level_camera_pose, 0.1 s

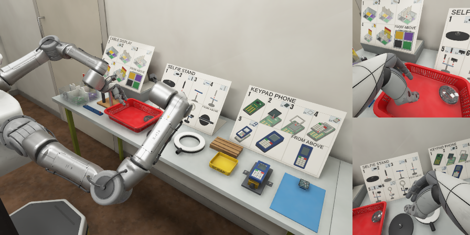R -5 467 874, -33 71 63, 89 0 47, 16, tips 16 35 134, 26 67 135, 7 67 135, -11 43 71. L -256 595 1131, 53 85 2, 6 -1 -100, 22, tips 14 -24 134, 16 -77 136, 7 -47 80, -11 -43 71. Base. Camera 705, 3 52 85, 100 -5 0
R499617469467571563589500547016t500500500i500500500m500500500r500500500 L436649533553585502506499400022t500500500i500500500m500500500r500500500 B500500500

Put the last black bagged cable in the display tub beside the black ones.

R499617469467571563588500547016i500499500 L450652532558581500501500400022
